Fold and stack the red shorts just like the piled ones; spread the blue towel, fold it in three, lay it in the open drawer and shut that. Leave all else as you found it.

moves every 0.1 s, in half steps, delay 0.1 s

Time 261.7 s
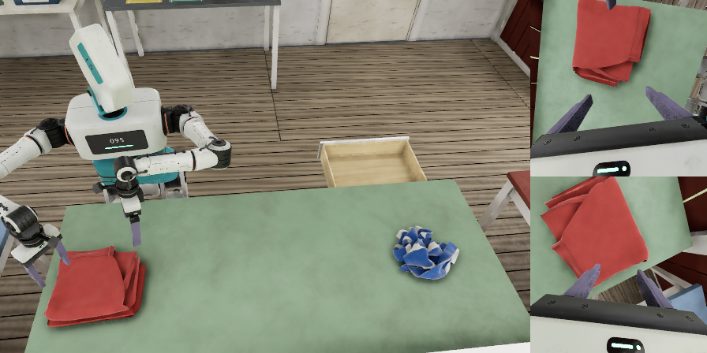C549 R330796398499599488457489410086e272741450 L390782434488598485455508589125e463733477

R494520473498464502500
R492520473499464504495
R492520475497464505500
R494522475496464503494e500504500
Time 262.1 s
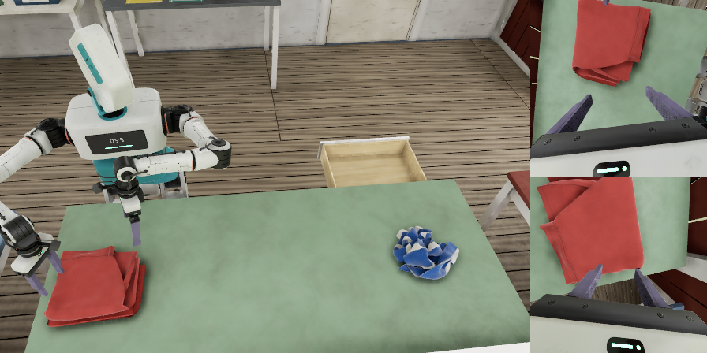C549 R329800392500599488483488402076e273744450 L390782434488598485455508589125e463733477

R492522473498466502500
R494520475499468504500
R498524486501480504500
R499526496502492502500
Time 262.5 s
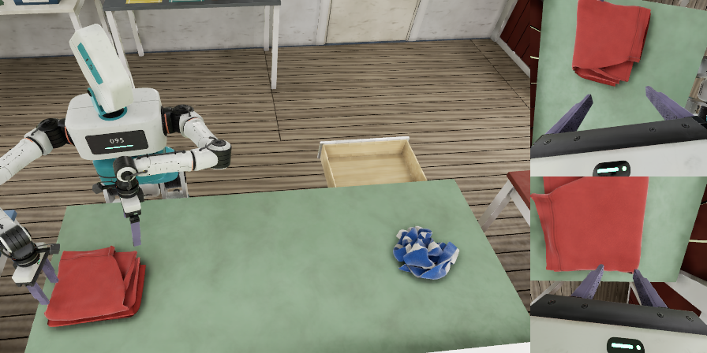C549 R328805387501599487508487401070e274745449 L390782434488598485455508589125e463733477

R498526500504500499500
R498528500506502499500
R500528500506500501500
R502528500506500501500
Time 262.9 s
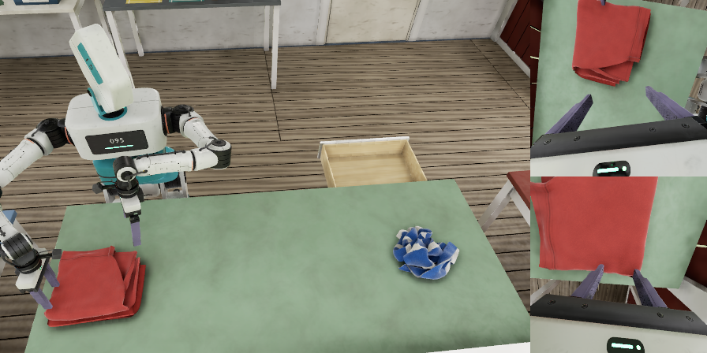C549 R327811387501600491509491401070e276748448 L390782434488598485455508589125e463733477

R502528500
R500526500504500499500
R500520500
R500514500502500500500
